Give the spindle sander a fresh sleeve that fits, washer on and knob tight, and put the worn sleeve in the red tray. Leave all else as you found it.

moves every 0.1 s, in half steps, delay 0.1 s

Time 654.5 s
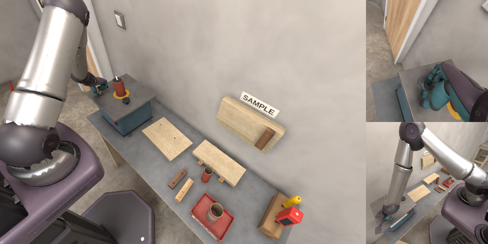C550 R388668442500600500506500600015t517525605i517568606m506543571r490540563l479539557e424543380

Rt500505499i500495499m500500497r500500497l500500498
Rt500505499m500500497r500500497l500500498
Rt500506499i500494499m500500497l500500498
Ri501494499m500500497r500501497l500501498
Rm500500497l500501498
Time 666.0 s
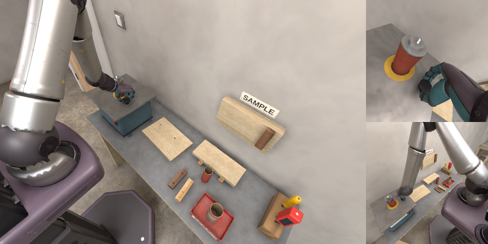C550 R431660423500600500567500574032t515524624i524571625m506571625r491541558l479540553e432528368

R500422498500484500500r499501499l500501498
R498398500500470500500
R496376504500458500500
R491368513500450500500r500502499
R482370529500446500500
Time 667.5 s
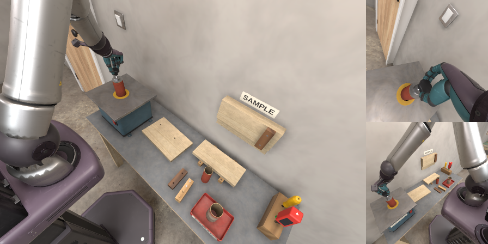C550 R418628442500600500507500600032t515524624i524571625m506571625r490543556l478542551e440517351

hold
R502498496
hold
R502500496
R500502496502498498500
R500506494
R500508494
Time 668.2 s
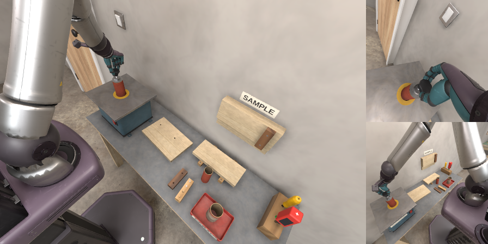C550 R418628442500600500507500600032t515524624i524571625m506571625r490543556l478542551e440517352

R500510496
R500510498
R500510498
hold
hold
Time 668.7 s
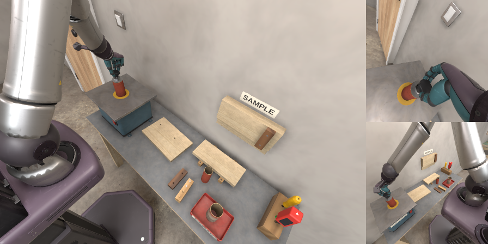C550 R418631442500600500506500600032t515523624i524570625m506571625r490543556l478542551e438518353

hold
R502500498500534500500
R502500498500570500500
R502500498500600500500t502521494i499489497
R502500500500622498500
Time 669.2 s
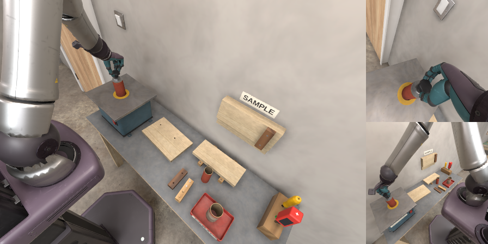C550 R418631442500600500528500596032t515523624i524570625m507571625r490543556l478542551e434517354

R504500498500636498500t501513497i499494498m499494498e427532554
R504500498500644498500t500503500i499499500m500499500
R502500496500646498500t500502500i500501500m500501500
R502500496500646498500t501502500i500501501m500501501r500498505l500498504
R502500494500646498500t502507499i500499500m500499500r500497509l501498508
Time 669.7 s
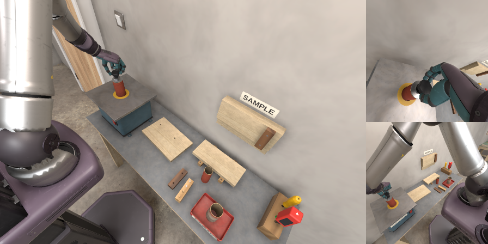C550 R419631443500600500595500531035t513520625i524570625m506571625r490543556l478541551e420523365

R500500494498646498500t503512498i499496499m500496499r500498506l501499505e468592576
R500500494498646500500t502512498r500500499l501501500
R500500496498646500500t502511498r500500497
R500500496498632500500t501506499i500498499m500498499r500500499l500500499
R500500496498594500500t501500500i500499500m500499500r500500502l500499501
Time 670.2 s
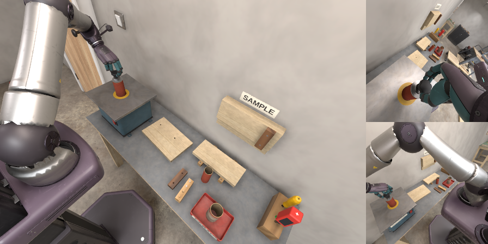C550 R419631443500600500574500433034t513522624i524570625m506571625r490541560l479541555e415541379

R500500496498538500500t500497500i500501500m500501500r500500502
R500500496500466500500t500495500i500503500m500503500r500500502l500500502
R500500496500412500500t501495500i500504500m500504500l500500501
R500498496500378500500
R500496496500368500500t501499500i500503500r500500501l500500501
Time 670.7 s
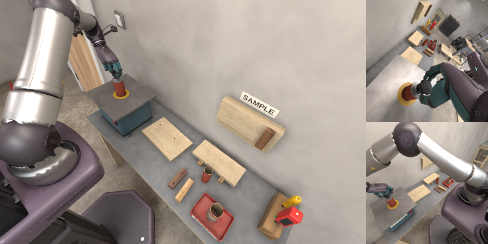C550 R419632443500600499569500428041t513518624i524573625m507575625r490541563l478540557e416545382

R500496496500364500500r500500502l500500502
R500496496500364500500t501501500e518416433
R500496496500364500500r500500502
R500498496502364500500
R498498494502364500500l501499501
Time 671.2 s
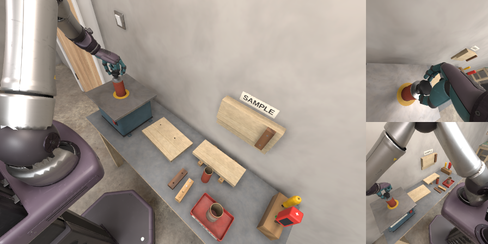C550 R419631443501600499597500526044t515517624i524576625m507576625r490541565l478540559e418527369

R498498494500364500500
R498498494500364500500
R500498496500372502500e567478452
R502498496502388502500
R502498496502404502500
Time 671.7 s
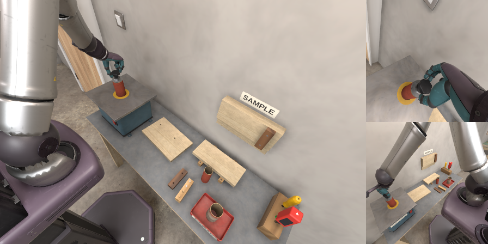C550 R418632442501600499533501594044t515517624i524576625m507576625r490541566l479539560e430518356

R502498498502416502500t500505500i500496500m500495500
R504496500502438502500
Rt500505500i500496500m499500500
R502496498500506502500t500502499i499500500m500499499
R500498498500544500500t501510498i499496499m500495498r500500498l500501498
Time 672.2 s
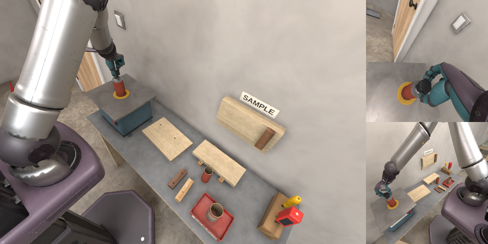C550 R419631442501600500486500599037t515521624i524573625m506574625r490541566l479539560e450522352

R498498498500570500500t501513497i499494499m500492498r500500497l501500497
R500496500502592500500t501511498m500494499
R502494500502612500500t502513497i499493499m500493498r500500497l501500497
R502494500502628498500t503515497i499493499m500492498r500500497e408510537
R502496500502636498500t503517496i499492499l500500498
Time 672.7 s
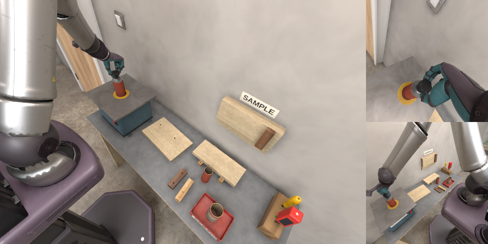C550 R418632442500600499534501594034t514523624i524572625m506572625r490540563l480539556e430517355

R502496498502638498500t503518496m499492498r500500497l500500498
R502496498500638498500t504521495i499491498m499490497l500500498
R502496498500638498500t504519496i499492498m500492498r500501497l500501498
R502496498498638498500t503516496i500494498m500493498l500501498
R502496496498638498500t503514497i500495499m500495499r499501498e468584572
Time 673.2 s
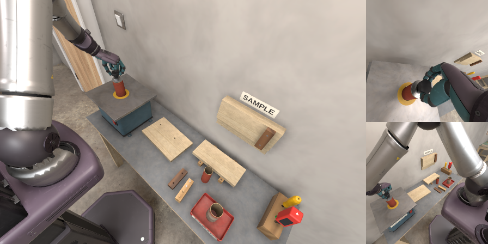C550 R419632442500600500599500516033t514522624i523570625m506570625r491541558l479540553e417525367

R502496496498638500500t503512498i500496500m500495499r499501498l500501499
R502496496500638500500t504511498i499497500m500496499
R502498496500636500500t503510498r500501499
R502498496498610500500t501504499i500498499m500498499
R502496496498572500500t499500500i501500500m500501500r500499501e526558529
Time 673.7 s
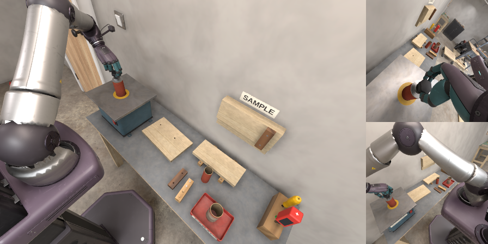C550 R418631442500600500575500433034t514522624i524571626m506571625r490542556l478541551e414543380

R502496496498504500500t500497500i500502500m500502500l500499500
R502496496500438502500t501496500i500505500m500504500
R500498496500388502500i500504500
R500498496500364500500t500498500m500503500l501500501
R500498496500358500500t500499500i500501500r500500503l501499503
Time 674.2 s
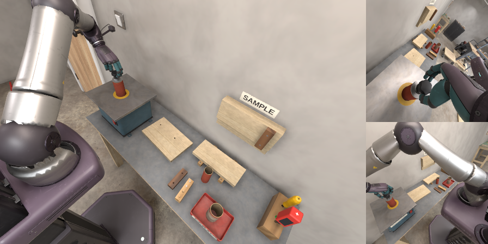C550 R419631442500600500582500442043t514518624i524575625m506575625r490541557l478540551e417543381

R500498496500356500500t501499500
R500498496500356500500t501500500l500499505
R498498496500354500500r500500505l500500504
R498498496500354500500
R498498496502356500500r500500504
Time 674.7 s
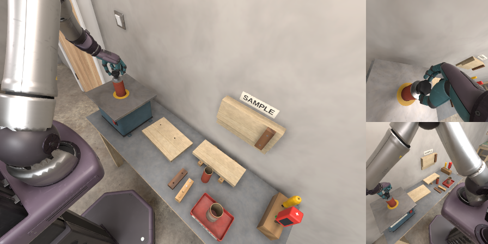C550 R419631443500600499591500542044t515517624i524576625m506576626r490541563l478539557e422526367

R500498494502362500500r500500502l501500502
R500498494502372502500r500500502
R500498494500388502500t500505500i500495500m500495500
R502496496502422502500
R502496498502454502500i500495500m500495500
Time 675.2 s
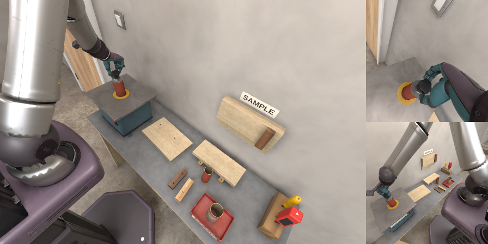C550 R418632442501600499520500598039t515519624i524574625m506574626r490541566l479539559e436518355

R502496500t501500500i499499500m500499500
Rt501507499i499496499m500496498r500500498l500500499
Rt501516496i499492498m500493497r500500497l500500497
Rt501520495i499490498m500491497
Rt501518496r500500497l501500497
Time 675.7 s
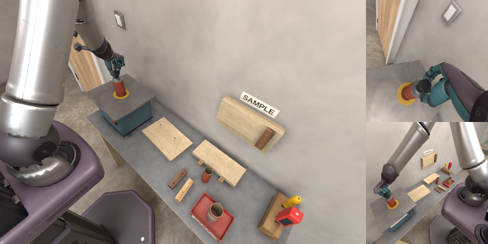C550 R419631442500600500507500600033t515523624i524571625m506571625r490541564l479539558e441519353

Rr500500497l501501497
R500498498500526500500t501516496
R500498496500562500500t501515497i499493499m500494499r500500497l500500498
R500498498500596498500t501513498l500500498
R500498498502620498500t501512498i499494499m500495499r500501497l500500498e416512543
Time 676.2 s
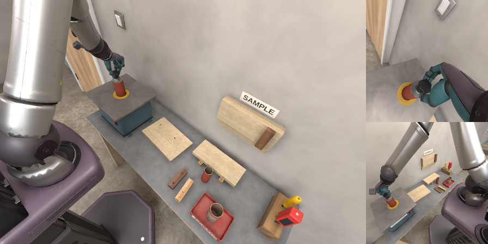C550 R419631442500600500526500596033t514523624i524571625m506571625r490540560l479540554e438518354

R502498498502636498500t501511498i499495499l500501498
R502498498500644498500t502509498i500497499m500497499r500501498
R502498496500646498500t502507499i500498499m500498499l500501499
R502500496500646500500t503507499i500499500r499501499
R500500496500646500500t503508499l500501500
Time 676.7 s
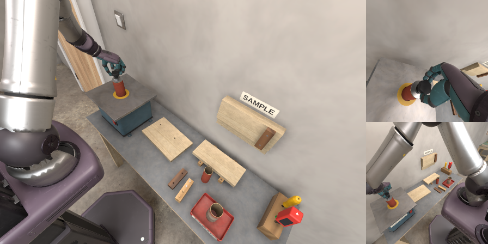C550 R419631443500600500591500542034t513521624i524570625m506570625r490541557l479541552e423524365

R500500496498646500500t504511498i499498499e464590574
R500500496498646500500i499497499
R500500496498644500500m500497499r500501499
R500498496498632500500t502506499i500498500m500498499
R502498496498596500500t500501500i500499500m500499500r500499500
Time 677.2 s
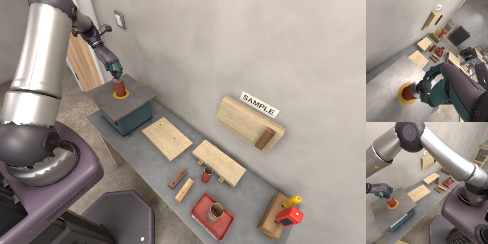C550 R418631442500600500576500435034t514522624i524571625m506571625r490543556l478542551e417541380

R502498496498544500500t499497500i500501500m500501500r500499500
R502498496498470502500t500495500i500503500m500503500
R500500496500410502500i500504500m500503500e486446471
R500498496500374500500m500503500r500500501
R500498496500360500500t501499500i500502500m500502500r500498503l500499501
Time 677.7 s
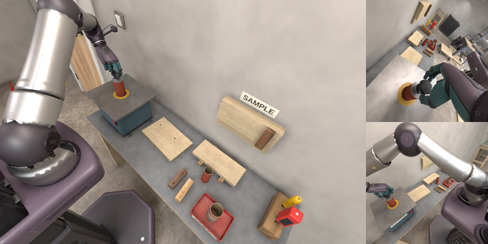C550 R419632442500600500576500434042t513517624i524575625m506575625r490542557l478542551e418546382

R500496496500356500500r500499506l501497503
R500498496500354500500t501500500r500499504l500499504e522412429
R500496496500354500500r500500503l500499503
R498498496500354500500t501500500r500500502l500500502
R498498496500356500500r500500502l501500502
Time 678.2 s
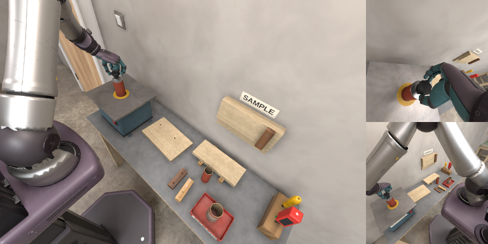C550 R419631443500600500595500532044t514517624i524576625m506576625r490540562l478540555e420527368

R500498494502358500500r500500502
R500498494502366502500r500500502l500500502
R500498492500376502500t500502500i500498500m500498500r500500502l500499503
R500498496502404502500t500505500i500495500m500495500
R502496498502440502500e545502485
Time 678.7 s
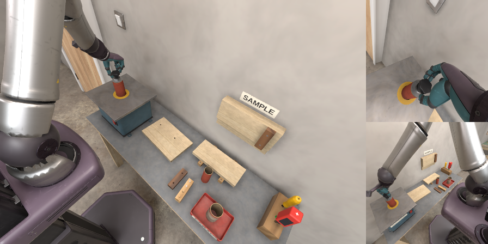C550 R418632442501600499527501596042t515518624i524575625m506575625r490540565l478539559e434518356

R502498500502496502500t500504500i500496500m500496500
R500498498500550500500t500501500i500499500m500499500
R500498498502592500500t501511498i499494499m500495498r500500498l501501498
R500496498502620500500t502520495i498490497m500491496r500500497
R504496498502636500500t503521495i498490497m500489496l501501497
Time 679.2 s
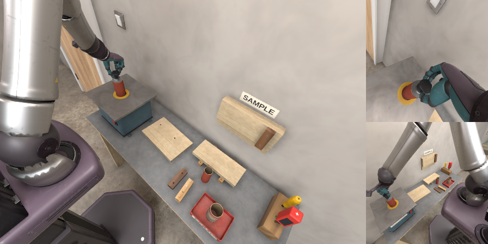C550 R418632442500600500541500591034t514522624i524571625m506572625r490540565l479539559e433518356

R504496498500644498500i499490498r500500497l501500497
R502496498500646498500t503519496m500491498r500500497
R502496496500648498500t502518496i499492499m500492498l500500498
R502496496500648498500t502516496i499494498m500493498r500500497l500500498
R502498496498646498500t502513497i499495499m500494498l500500498e466592574
